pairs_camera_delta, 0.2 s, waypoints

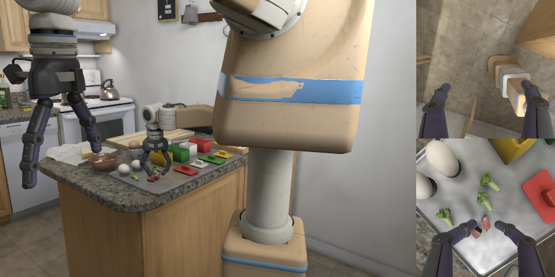R -195 127 1161, -4 92 39, 98 -5 20, 32, tips 0 -24 146, 0 24 147. L -211 31 461, -1 96 27, 23 -26 94, 126, tips 0 75 146, 0 -74 147. Base. Camera 1376, 1 -96 -27

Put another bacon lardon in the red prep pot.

R: position x=-1 y=+11 z=+2 rotation rx=+0.1 ry=-0.1 rz=+0.2 grip=-9 thumb thumb_x=+0 thumb_y=+5 thumb_z=+0 index index_x=+0 index_y=-5 index_z=+0 | L: position x=+0 y=+0 z=+0 | base forward=+0 left=+0 turn_left=+0.0
